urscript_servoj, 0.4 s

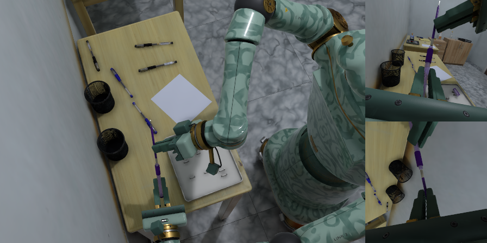R joints 147 3 -120 90 -130 85 -58, 667 -27 288, 80 -20 -56, 55 62 57, 4. L joints 87 14 -47 36 -76 99 -118, 689 43 200, -9 -99 -6, -99 9 -5, 10. Torso joints 171. Base. Camera 654 273 1160, -7 -37 -92, -97 25 -3
servoj([2.5723, 0.0524, -2.1015, 1.5685, -2.2743, 1.4750, -1.0205]) # right
rq_move(245) # right
servoj([1.5232, 0.2365, -0.8225, 0.6244, -1.3347, 1.7289, -2.0633]) # left
rq_move(233) # left
set_torso([0.171])
set_base([0.000, 0.000, 0.0000])

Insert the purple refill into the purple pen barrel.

servoj([2.5594, 0.0373, -2.1046, 1.5600, -2.2819, 1.4744, -1.0079]) # right
rq_move(255) # right
rq_move(255) # left
